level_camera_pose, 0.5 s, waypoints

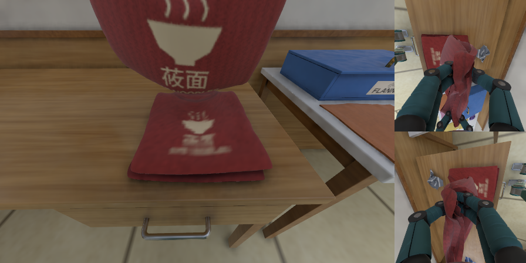R 91 -144 203, 0 91 42, 1 42 -91, 0, tips 0 -20 143, 12 -4 145, -12 -6 143. L -89 -173 209, 0 91 42, 1 -42 91, 3, tips 0 20 144, 12 -1 146, -12 0 145. Base. Head 0 42. Camera 1051, 0 67 74, 100 0 0
R523464301500591542501542409000t500500500i500500500m500500500 L478457302500591542501458591003t500500500i500500500m500500500 B500500500 E500500

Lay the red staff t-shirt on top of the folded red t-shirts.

Rt500521490i500485490m500487492 L478457302500591542501458591000t500476489i500519489m500518490 B503486505
